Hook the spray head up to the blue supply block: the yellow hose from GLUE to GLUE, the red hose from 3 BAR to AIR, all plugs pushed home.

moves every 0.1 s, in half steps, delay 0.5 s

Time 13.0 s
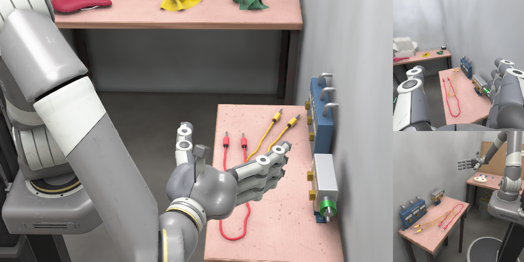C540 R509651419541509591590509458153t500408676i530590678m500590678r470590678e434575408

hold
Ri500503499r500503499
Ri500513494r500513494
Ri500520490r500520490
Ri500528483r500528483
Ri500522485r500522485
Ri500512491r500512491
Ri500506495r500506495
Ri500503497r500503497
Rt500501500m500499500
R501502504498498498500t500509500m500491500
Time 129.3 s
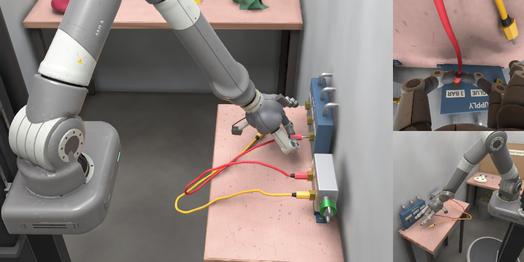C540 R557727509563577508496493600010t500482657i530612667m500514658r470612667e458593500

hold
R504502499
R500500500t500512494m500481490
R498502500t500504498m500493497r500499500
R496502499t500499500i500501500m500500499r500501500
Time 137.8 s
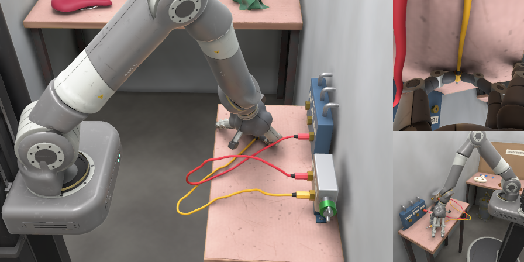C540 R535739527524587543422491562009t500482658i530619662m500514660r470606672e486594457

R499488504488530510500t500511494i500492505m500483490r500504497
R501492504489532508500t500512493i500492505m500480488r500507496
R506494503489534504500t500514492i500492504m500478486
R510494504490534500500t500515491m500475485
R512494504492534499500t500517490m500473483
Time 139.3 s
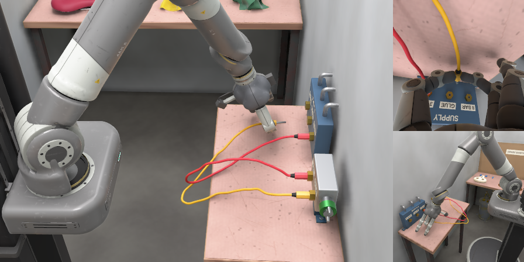C540 R543728527542591502492501600008t500482658i530594676m500514660r470603673e473589477

R506500499t500513493i500497501m500480488r500503498
R504498501t500509495i500495502m500485492
Rt500508495i500498501m500487492
Ri500501500r500504497
Rr500505497
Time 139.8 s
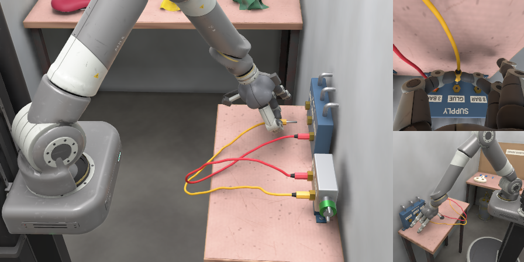C540 R549727527550587498508498600008t500482658i530594676m500514660r470603674e472591483

hold
hold
R504498499501502506500i500501499r500503498
R511496498500500512500
R521494495501500520500t500509495m500486492
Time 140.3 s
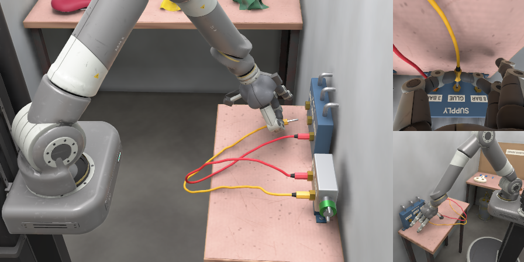C540 R550727527550587498508498600008t500482658i530593677m500513660r470602674e472591483

R525492496504500525500
R523492498505498521500t500511494i500501500m500483490
R518494499502498512500t500513492m500481488
R514498498t500514491m500479486
R512500498i500499500m500479487
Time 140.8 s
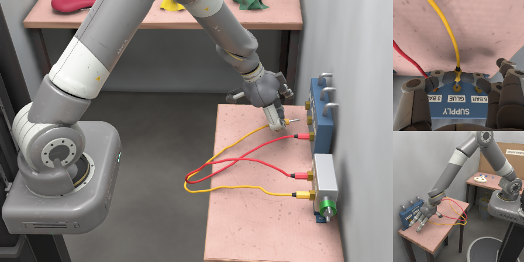C540 R552726526542591498509499600008t500482658i530594676m500513660r470605672e477592478

R511500498t500510494i500496501m500484491r500501499
R506500499t500509495i500498501m500487493
Rm500486492r500502498
Ri500501500m500487493
Ri500501499r500506496
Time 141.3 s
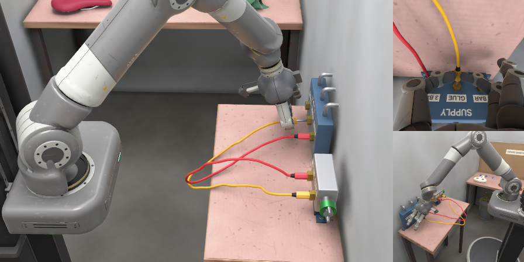C540 R557725526532595499508498600008t500482658i530594676m500513660r470605672e484595471

hold
hold
R502500498
R504500499
R506500499t500509494i500501500m500486492
R506500499t500508495m500488493r500504497
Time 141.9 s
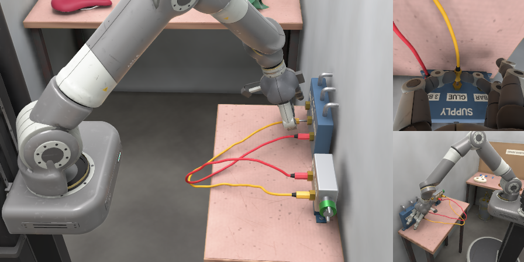C540 R558725526533595500508498600008t500482659i530593676m500513660r470602674e484596471

R506500499501498494500t500503499m500496498r500502499
R504502499500496488500t500499500i500499500m500501500r500501500
R496506499499496484500t500498500m500502500
R494508501499494482500t500496500m500504500
R494510501500494478500t500495500m500505500r500499500
R494508501500494476500t500495500i500515493m500506500r500511493e459492552
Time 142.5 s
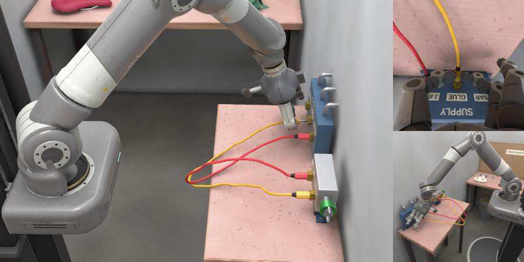C540 R558725526533594500507498600008t500482659i530595676m500513660r470602674e484595471

R493506503500492476500t500506500i500531481m500496500r500522483
R496506501500492478500t500502500m500495500
R494506499499494480500r500512490
R494504501499496484500t500502499m500498499e478506533
R497504504499498492500t500509495i500498502m500489493r500503497
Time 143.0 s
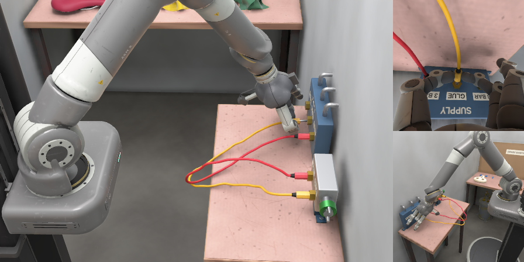C540 R558727526549587501502497600017t500478658i530594676m500518660r470602674e475592481

R500500502t500515492i500493506m500480487r500497502
R504496501500500498500t500518489m500475483r500492506
R510494502i500492506r500493505
R518494501i500492506m500476485r500496503
R529492499i500492506r500499501
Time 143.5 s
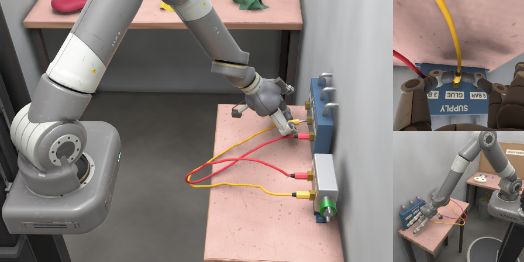C540 R557728526564577504495498600013t500479659i530624658m500515661r470622659e468593491

R539492498i500492505
R545494499i500492505r500501499
R551496498
R545500495i500493504
R531498495m500477488r500497502
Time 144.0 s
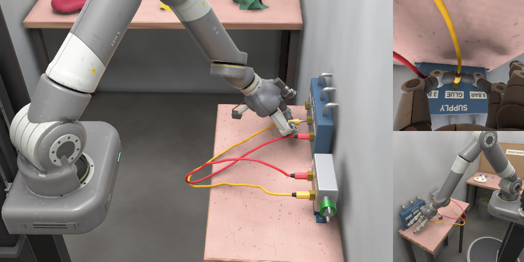C540 R558728526564577505495498600010t500481658i530613667m500514658r470608671e468593491

Rr500495503
hold
Ri500498501r500498501
R517500497r500498501
R505500497
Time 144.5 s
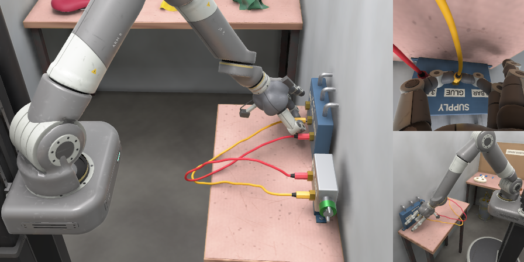C540 R564727526564577504496498600010t500481657i530602673m500513656r470608670e470595491

R496500497
R496500497i500499500r500498501
R496502497
Ri500498500r500498501
Ri500497501r500498501
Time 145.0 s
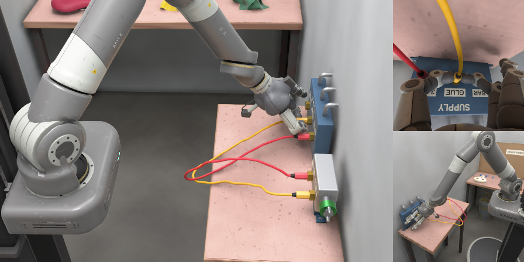C540 R564727526564576504496498600010t500481658i530599675m500513657r470603673e470594491

R499502496t500512494i500498501m500484492r500499500
R503502496t500503499i500501500m500495499r500501500
R505502497t500499500i500502499m500500501
R505502497t500498500m500501500
Rt500496499m500502499
R502500498m500502499
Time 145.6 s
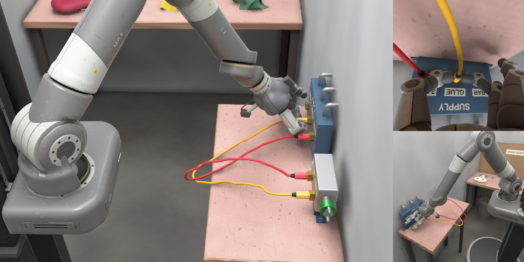C540 R564727526564576504496498600010t500481658i530595676m500513657r470600674e470594491

R501496496t500497500
R497492495
R492484497t500498500
R484470501t500498501e475478494
R471456503t500494500i500509495m500506501r500507495
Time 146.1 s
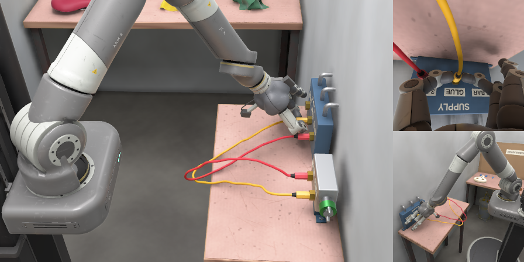C540 R564727526564576504495498600015t500478658i530597675m500516658r470602674e470594491

R457446505t500487502i500515491m500515502r500509494
R451438504t500489502i500516490m500515502r500517488
R446436506t500492501i500514491r500516488
R444440505t500497500i500511493
R451448504i500509494r500507494
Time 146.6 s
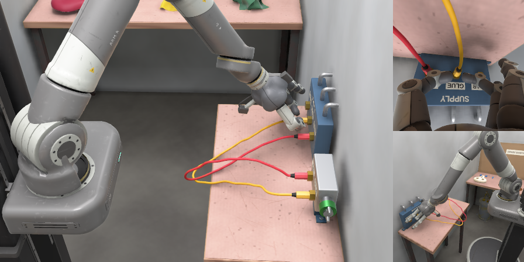C540 R560720526564576505495498600020t500475658i530599674m500518658r470603673e465589489

R461458502t500500499i500506495
R473472502r500503498
R484484501i500503497
hold
R500498500i500504496
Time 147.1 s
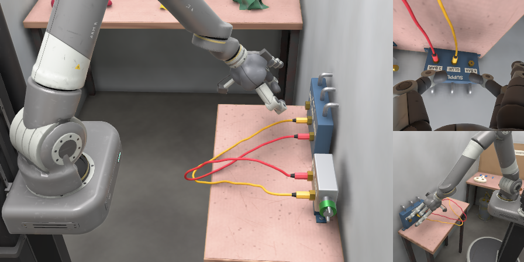C540 R546704527565576505495498600046t500464659i530621660m500533660r470622659e451578479

hold
Rr500502498
hold
hold
hold
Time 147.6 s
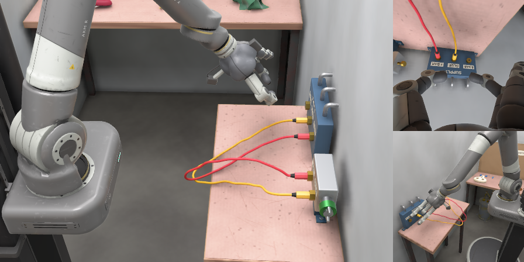C540 R542699527564576505495498600046t500464658i530622660m500533660r470623658e448576476

hold
Rr500503497
hold
hold
hold
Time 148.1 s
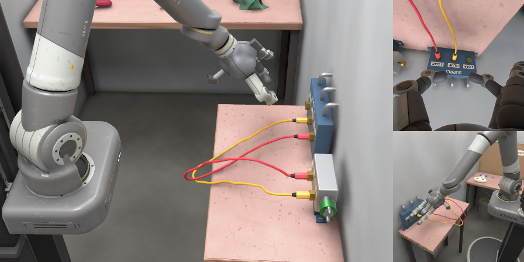C540 R542699527564576505495498600046t500464658i530622660m500533660r470623659e448576476

hold
hold
hold
hold
hold
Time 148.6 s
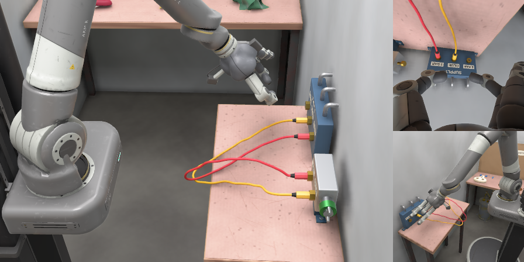C540 R542699527564576505495498600046t500464658i530622660m500533660r470623659e448576476

done
